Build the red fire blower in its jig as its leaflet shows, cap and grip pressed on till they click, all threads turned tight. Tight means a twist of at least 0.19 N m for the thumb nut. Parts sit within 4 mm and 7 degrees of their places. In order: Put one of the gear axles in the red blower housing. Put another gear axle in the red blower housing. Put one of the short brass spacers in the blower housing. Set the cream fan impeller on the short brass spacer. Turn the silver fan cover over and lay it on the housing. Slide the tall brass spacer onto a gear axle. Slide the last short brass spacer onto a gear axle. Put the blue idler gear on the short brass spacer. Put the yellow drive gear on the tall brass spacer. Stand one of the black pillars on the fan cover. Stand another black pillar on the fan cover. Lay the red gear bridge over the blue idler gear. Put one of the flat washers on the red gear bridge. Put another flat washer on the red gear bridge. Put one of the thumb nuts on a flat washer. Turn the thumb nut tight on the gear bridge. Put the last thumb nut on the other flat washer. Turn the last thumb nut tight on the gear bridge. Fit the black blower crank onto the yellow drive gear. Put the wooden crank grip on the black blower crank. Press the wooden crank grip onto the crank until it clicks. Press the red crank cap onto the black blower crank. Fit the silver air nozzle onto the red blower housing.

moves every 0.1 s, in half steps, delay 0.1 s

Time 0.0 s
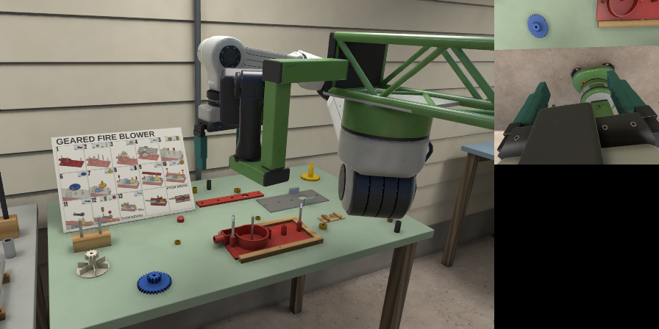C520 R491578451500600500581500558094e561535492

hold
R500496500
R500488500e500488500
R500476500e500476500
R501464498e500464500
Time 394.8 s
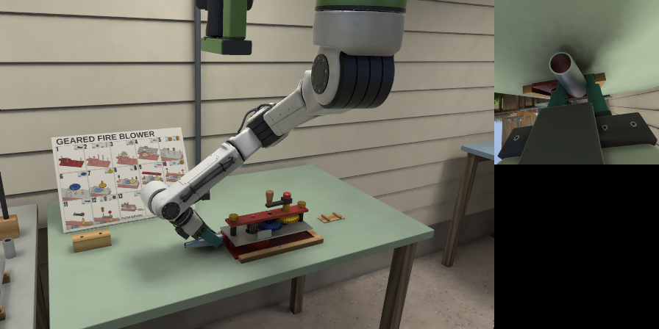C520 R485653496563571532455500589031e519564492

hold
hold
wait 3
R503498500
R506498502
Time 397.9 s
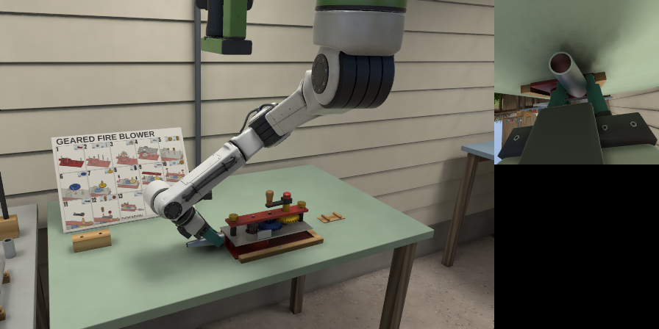C520 R486653497563571532455500589031e520564493

hold
hold
hold
hold
R495488496501500498500
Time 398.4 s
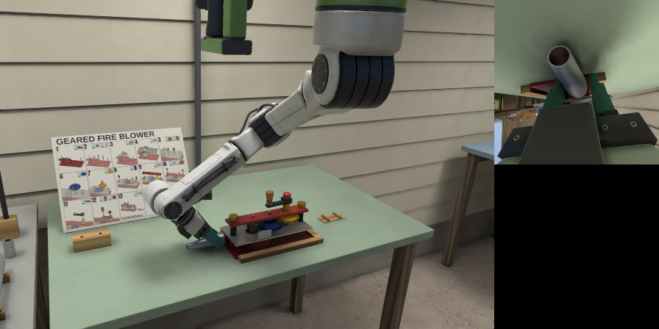C520 R486653497563571532455500589042e520564493

R489476492501500498540
R477454487500500500540e474460511
R472434487500500500540e460426520
R476416489500500500540e460408523
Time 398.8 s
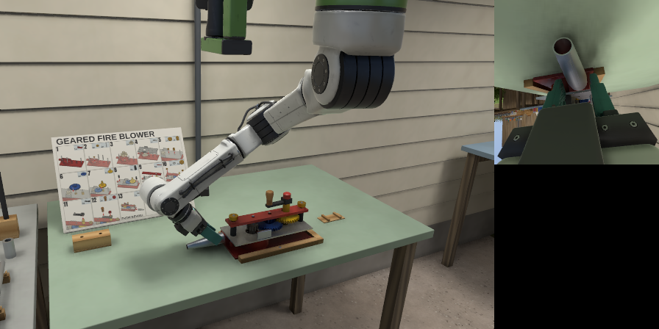C520 R483646495563571532455500589042e515556495

R486408492498500499540e473402522
R492402497500500500540e483406519
R497406498500500500532e488402516
R500424497e494420511
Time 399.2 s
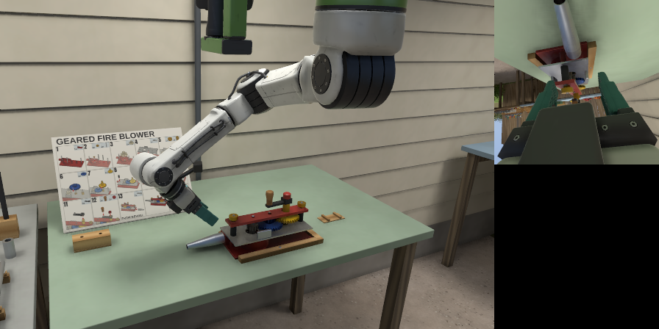C520 R480627493562571533454499589076e511536499

R500444500e496452505
R502470501e500476503
Re502496501
hold
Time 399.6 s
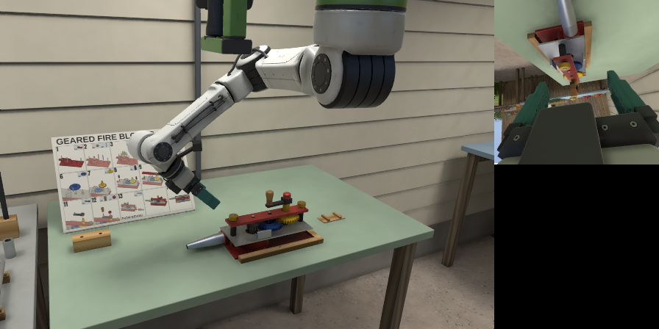C520 R480617493563571533454500589094e511529500

hold
hold
hold
hold
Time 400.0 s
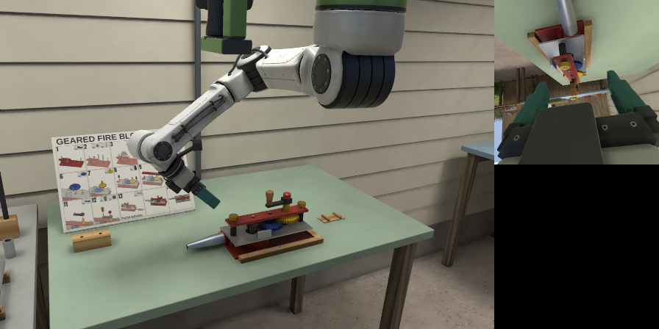C520 R480617493563571532454500589094e511530500

hold
hold
hold
hold
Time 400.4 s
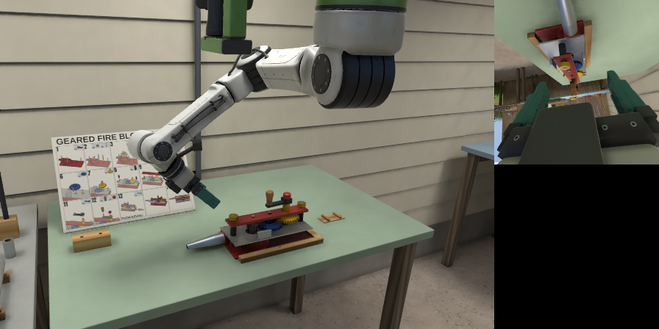C520 R480618493563571532454500589094e511530500

hold
hold
hold
hold
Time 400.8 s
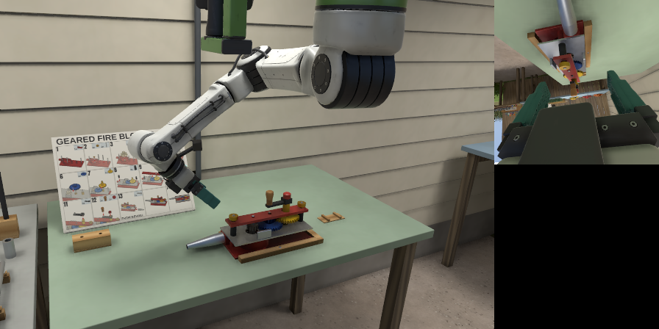C520 R480618493563571532454500589094e511530500

done
